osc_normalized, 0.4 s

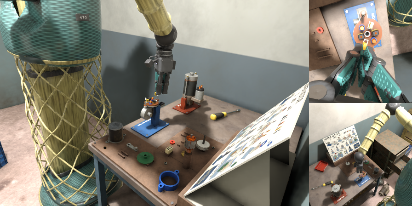R 524 154 177, 0 0 -100, -86 52 0, 5. Base. Camera 1003 -466 490, -57 69 -43, 75 66 6

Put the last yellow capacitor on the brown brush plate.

[-0.017, 0.023, -0.034, 0.003, 0.008, 0.032, 1.00, 0.000, 0.000, 0.000]
